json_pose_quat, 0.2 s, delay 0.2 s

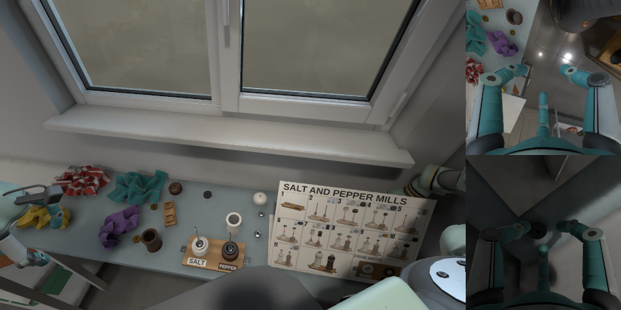R 287 -691 36, 14 18 -97, 99 -6 13, 49, tips 0 -32 146, 29 16 146, -28 17 146. L 374 237 380, 1 0 -100, -92 -40 0, 60, tips 0 38 147, 33 -19 147, -33 -19 146. Base. Head -21 44. Camera 101 -32 751, 67 -26 -70, -36 -93 0
{"right": {"position": [0.287, -0.691, 0.036], "rotation": [0.019, -0.720, -0.684, -0.113], "gripper": 0.049, "thumb": [0.000, -0.032, 0.146], "index": [0.029, 0.016, 0.146], "middle": [-0.028, 0.017, 0.146]}, "left": {"position": [0.374, 0.237, 0.380], "rotation": [0.001, -0.837, 0.547, -0.002], "gripper": 0.060, "thumb": [0.000, 0.038, 0.147], "index": [0.033, -0.019, 0.147], "middle": [-0.033, -0.019, 0.146]}, "base": [0.000, 0.000, 0.000], "head": [-0.367, 0.770]}

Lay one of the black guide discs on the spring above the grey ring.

{"right": {"position": [0.291, -0.688, 0.035], "rotation": [0.024, -0.740, -0.661, -0.122], "gripper": 0.050, "middle": [-0.029, 0.017, 0.146]}, "left": {"middle": [-0.033, -0.019, 0.147]}}
